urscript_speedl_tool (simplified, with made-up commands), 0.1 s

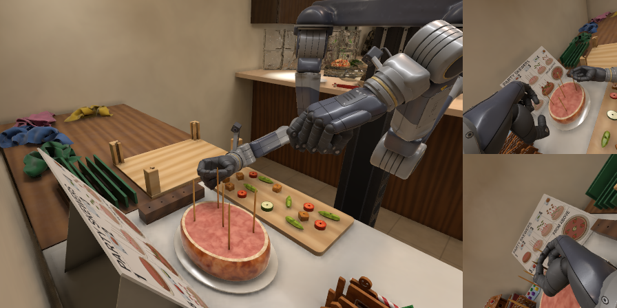R -32 322 558, 19 -18 -97, -98 0 -19, 0, tips 17 38 106, 19 51 108, 7 45 63, -10 43 56, -22 41 51. L 147 206 437, -20 97 15, 97 18 14, 14, tips 17 -27 106, 17 -68 108, 6 -44 75, -10 -40 66, -21 -39 60. Base. Camera 489, 0 43 90, 100 -1 0

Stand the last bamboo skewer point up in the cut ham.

right: speedl(in_tool([0.000, 0.000, 0.000, 0.00, 0.00, 0.00]), a=5)
right: rq_move(255)
right: set_thumb([0.000, -0.012, -0.001])
right: set_index([0.000, 0.011, -0.001])
right: set_middle([0.000, 0.000, 0.000])
right: set_ring([0.000, 0.000, 0.000])
right: set_little([0.000, 0.000, 0.000])
left: speedl(in_tool([0.000, 0.000, 0.000, 0.00, 0.00, 0.00]), a=5)
left: rq_move(218)
left: set_thumb([0.000, 0.000, 0.000])
left: set_index([0.000, 0.000, 0.000])
left: set_middle([0.000, 0.000, 0.000])
left: set_ring([0.000, 0.000, 0.000])
left: set_little([0.000, 0.000, 0.000])
set_base([0.000, 0.000, 0.00])
